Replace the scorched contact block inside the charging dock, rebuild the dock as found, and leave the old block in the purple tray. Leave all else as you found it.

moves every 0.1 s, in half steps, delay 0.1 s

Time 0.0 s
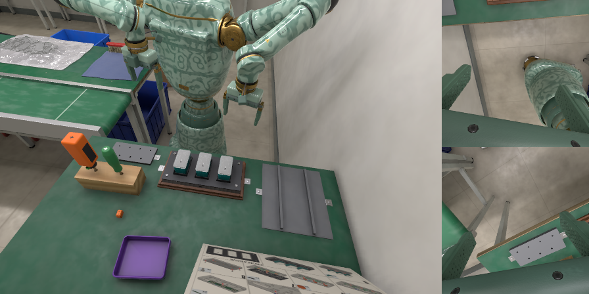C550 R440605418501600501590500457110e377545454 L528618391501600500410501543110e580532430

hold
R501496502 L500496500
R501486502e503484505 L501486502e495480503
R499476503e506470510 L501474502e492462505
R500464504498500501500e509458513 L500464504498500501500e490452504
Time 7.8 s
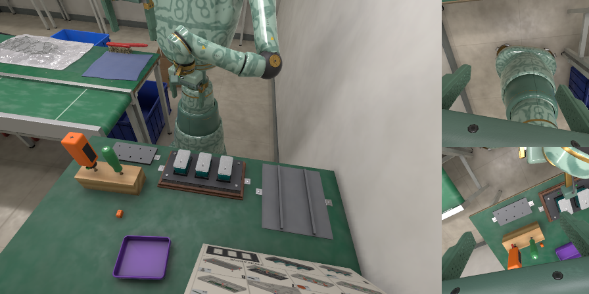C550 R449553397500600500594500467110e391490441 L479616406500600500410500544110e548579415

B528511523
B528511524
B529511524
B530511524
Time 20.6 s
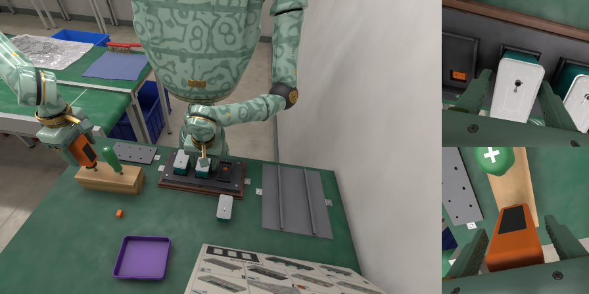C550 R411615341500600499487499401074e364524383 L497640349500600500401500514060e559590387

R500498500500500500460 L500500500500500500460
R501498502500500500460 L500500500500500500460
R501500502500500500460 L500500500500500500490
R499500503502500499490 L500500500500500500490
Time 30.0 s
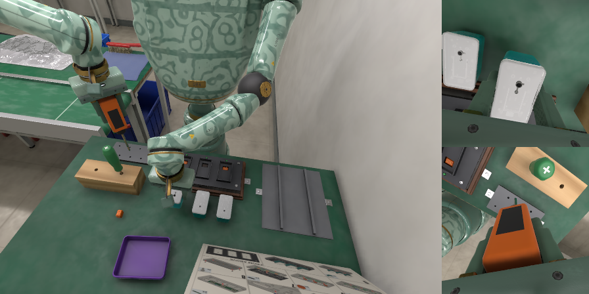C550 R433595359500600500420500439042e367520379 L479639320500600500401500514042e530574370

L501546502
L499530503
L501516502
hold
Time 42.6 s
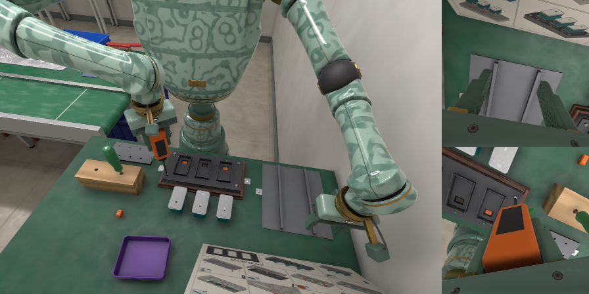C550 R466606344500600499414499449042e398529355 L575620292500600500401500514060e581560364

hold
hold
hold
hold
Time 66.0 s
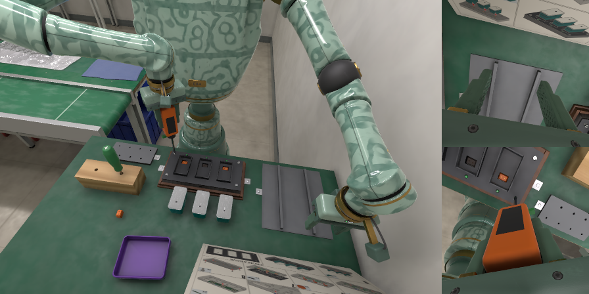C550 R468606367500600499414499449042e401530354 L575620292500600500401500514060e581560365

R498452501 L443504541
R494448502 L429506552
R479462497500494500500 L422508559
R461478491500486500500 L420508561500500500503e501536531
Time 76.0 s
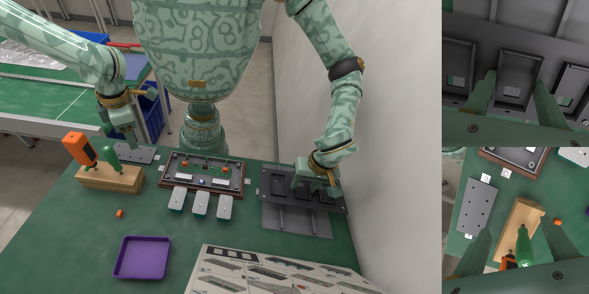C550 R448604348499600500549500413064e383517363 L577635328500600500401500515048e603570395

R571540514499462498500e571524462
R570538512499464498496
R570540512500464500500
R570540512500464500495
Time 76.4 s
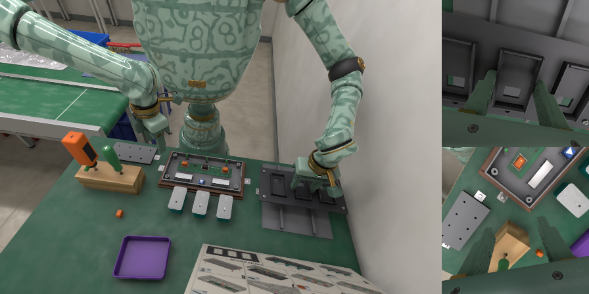C550 R463613350500600500572500430055e399522354 L577635328500600500401500515048e603570395

R568538514499464498500
R568540514499462498495
R568540514500462500500
R570538512500464500496
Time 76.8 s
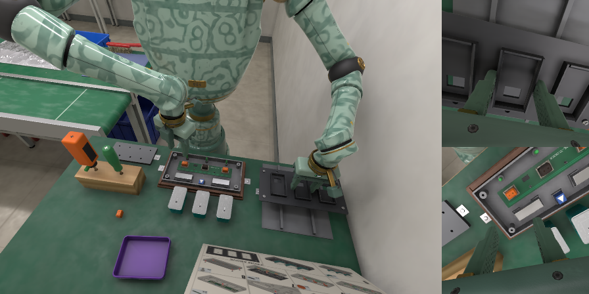C550 R478623353500600500588500453045e415529350 L577635328500600500401500515048e603570395

R571538514499464498500
R568538514499464498497
R554530511499470498500
R540522507499478498500
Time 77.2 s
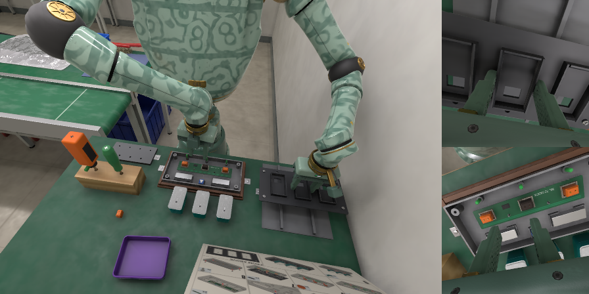C550 R493631355500600500598500478038e432535350 L577635328500600500401500515048e603570395

R521512503
R506502501500498500500
hold
hold
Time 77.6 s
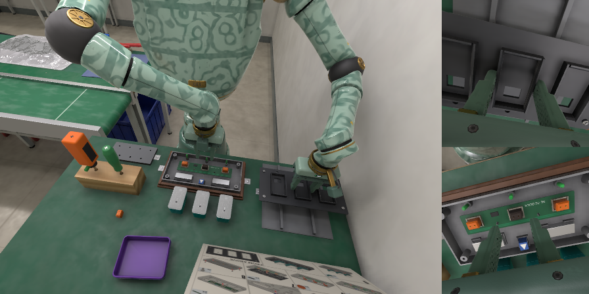C550 R497633356500600500599500485038e438538351 L577635328500600500401500515048e603570395

hold
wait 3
R498516497
R498534494
R501546497
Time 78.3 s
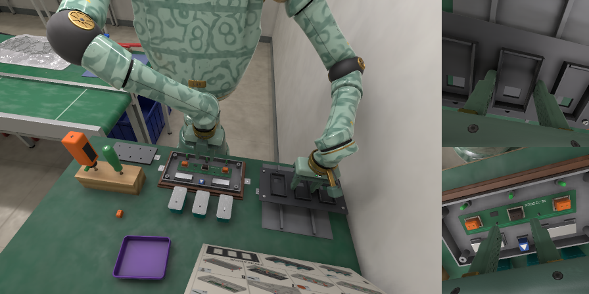C550 R497636355500600500599500485038e438539351 L577635328500600500401500515048e603570395

R500550500
R498544501
R498532501
R498516501
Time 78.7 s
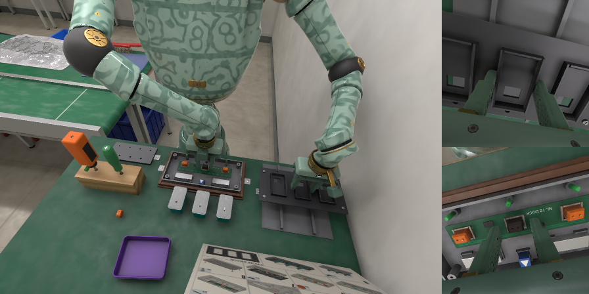C550 R497646355500600500599500485038e440546353 L577635328500600500401500515048e603570395

hold
hold
R501500502500500500462
hold
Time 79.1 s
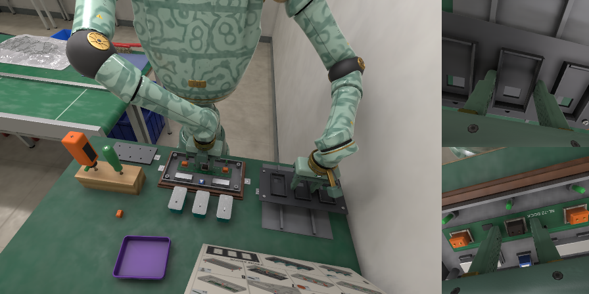C550 R497647355500600500599500485036e440548354 L577635328500600500401500515048e603570395

hold
R498498501
hold
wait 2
R500480500
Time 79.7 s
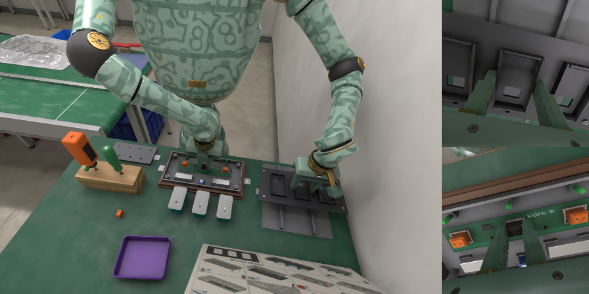C550 R497647355500600500599500485019e440548354 L577635328500600500401500515048e603570395

R500458500
R499446498
R496446493500502500500
R486456474497506499500
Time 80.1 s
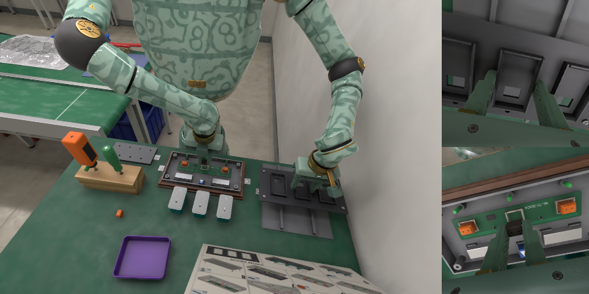C550 R497638354500600500599500485019e439542352 L577635328500600500401500515048e603570395

R473472453495514496500
R461486432494522494500
R453494416491526494500
R449498409488528493500
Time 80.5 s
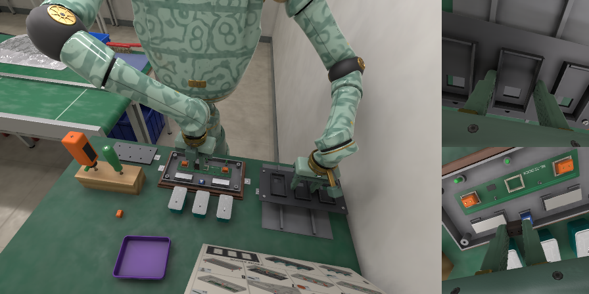C550 R491633343503600496596496473019e431537350 L577635328500600500401500515048e603570395

R447498410488528493500
R448498412488526493500
R449498409488526493500
R449500409488526493500
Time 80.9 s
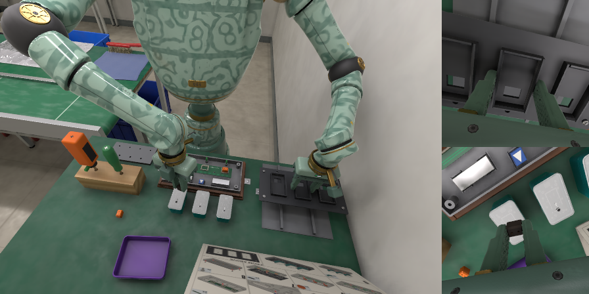C550 R481632325506599488589489456019e421537350 L577635328500600500401500515048e603570395

R448500407488528493500
R449498409490528495500
R450498411490526495500
R451500412487528494500
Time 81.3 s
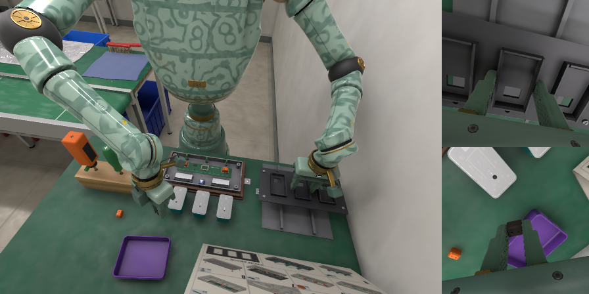C550 R468632303507597478576481438019e416539351 L577635328500600500401500515048e603570395

R454504418487526494500
R464514435490520495500
R476524456493510497500
R489532479497504499500
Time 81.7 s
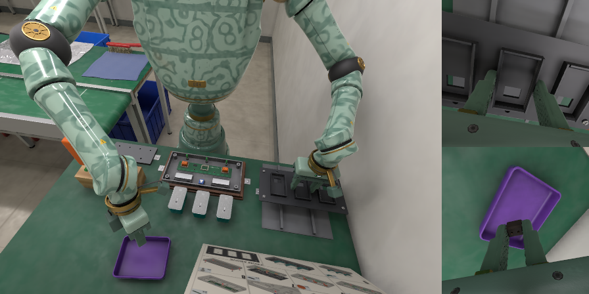C550 R459635287507595470564473428019e418544352 L577635328500600500401500515048e603570395

R498534497
R502522503
hold
hold
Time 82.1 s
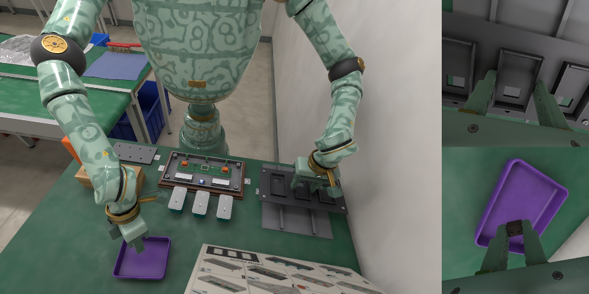C550 R458640285506595470563472427019e422550354 L577635328500600500401500515048e603570395

hold
hold
hold
hold
R500498500
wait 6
R500510496
R498524489
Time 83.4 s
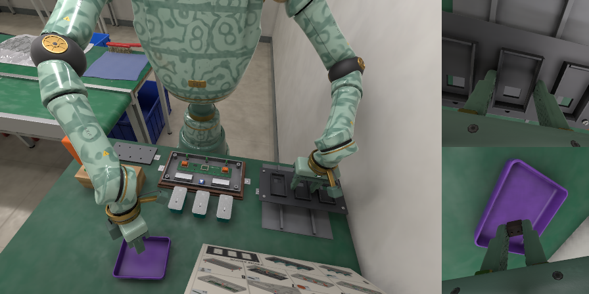C550 R458640285507595470563473427019e422550354 L577635328500600500401500515048e603570395

R499532491
R500536496
R500530500
R498522501
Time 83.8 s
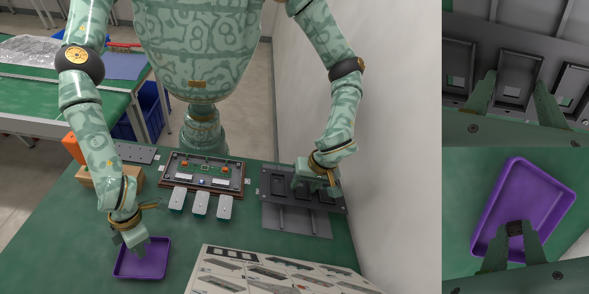C550 R458647283507595470563473427019e430557357 L577635328500600500401500515048e603570395

R500512500
hold
hold
hold
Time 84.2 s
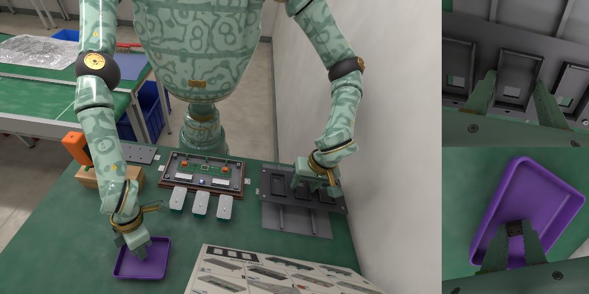C550 R458650283507595470563472427019e436560359 L577635328500600500401500515048e603570395

R499502503500500500515
hold
hold
hold
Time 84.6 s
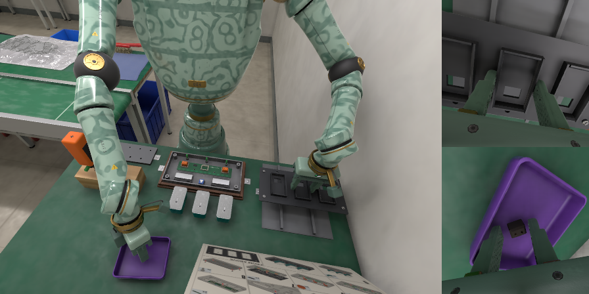C550 R458650283506595470563473427034e435560359 L577635328500600500401500515048e603570395

R500486500
R500466500
R500448500
R497436502
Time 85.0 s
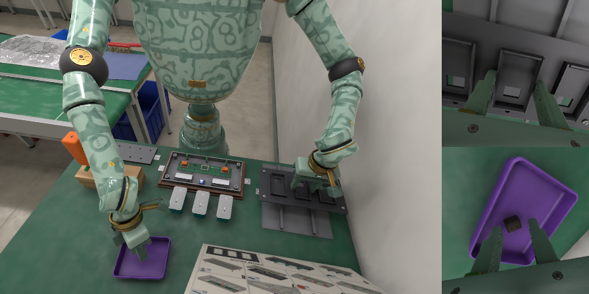C550 R458646283506595469563473428034e430557357 L577635328500600500401500515048e603570395

R492438510502504499500
R481450522506508498500
R471464533511516498500
R463472543513524499500
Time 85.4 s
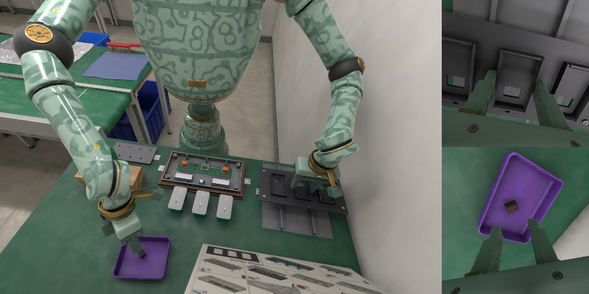C550 R455634286505596472560474424034e418546353 L577635328500600500401500515048e603570395

R457478551518530498500
R453480556521532499500
R451480560521532499500
R451480560519532500500
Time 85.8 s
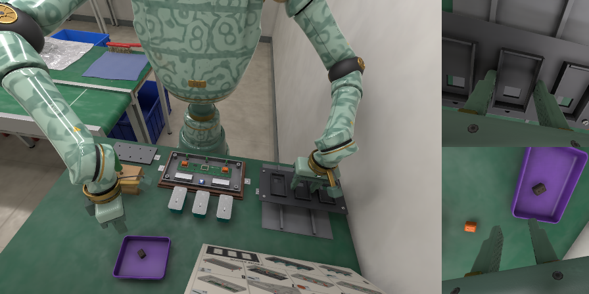C550 R446629297502599483541484410034e406538353 L577635328500600500401500515048e603570395

R454486558521532499500
R458496550521532499500
R466514543516534499504
R474532533509534499500
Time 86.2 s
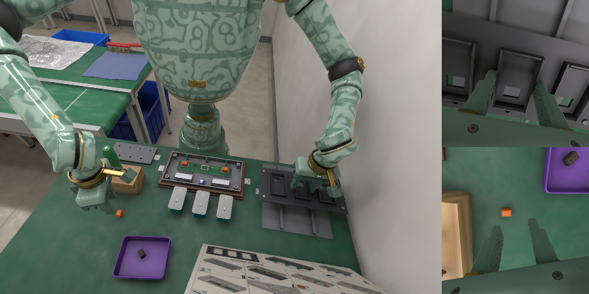C550 R437627309500600496519497402034e397534356 L577635328500600500401500515048e603570395

R483542522504530500503
R490544511503526501500
R498534504500516500500
hold
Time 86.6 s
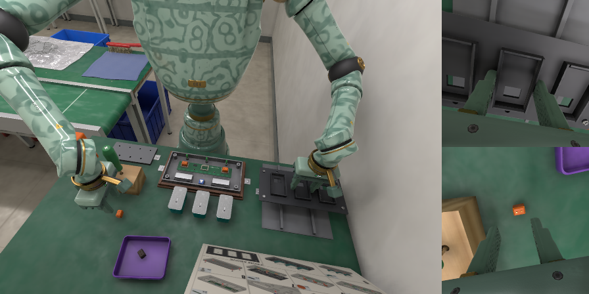C550 R434636313500600500497500400040e395540358 L577635328500600500401500515048e603570395

hold
R498498501500500500500
R498500501
hold
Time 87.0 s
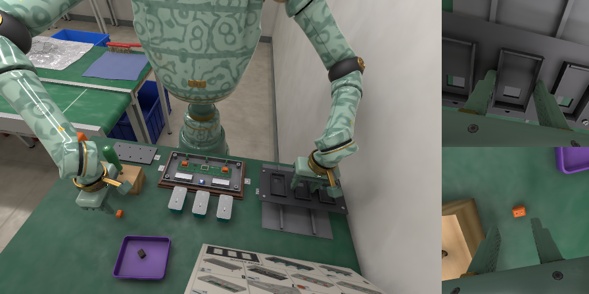C550 R434637313500600500496500400040e396541358 L577635328500600500401500515048e603570395

hold
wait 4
R501514494
R502530489
R503544493
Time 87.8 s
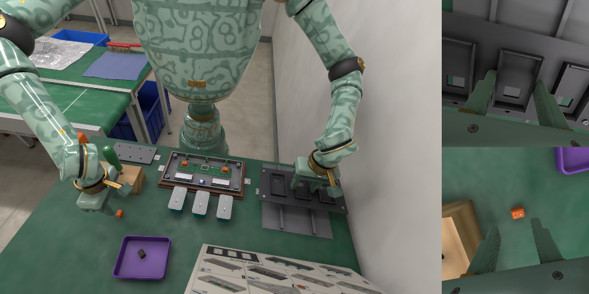C550 R434640312500600500496500400040e397542358 L577635328500600500401500515048e603570395

R501550497
R498544501
R501532502
R500516500
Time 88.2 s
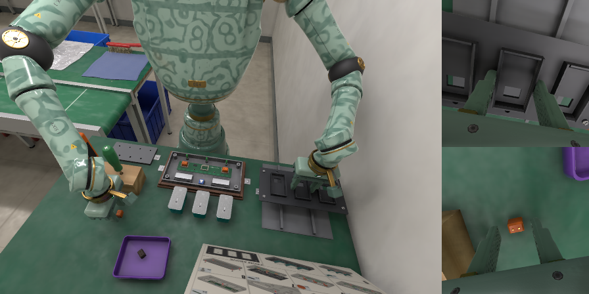C550 R434650311500600500496500400040e402550358 L577635328500600500401500515048e603570395

R500504500
hold
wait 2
R498498501500500500460
hold
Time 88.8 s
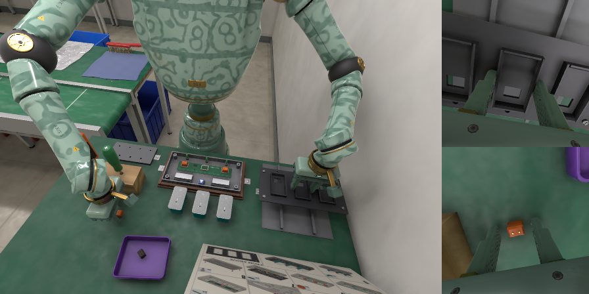C550 R434651311500600500496500400040e403551359 L577635328500600500401500515048e603570395

hold
R501500502
hold
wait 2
R500478500
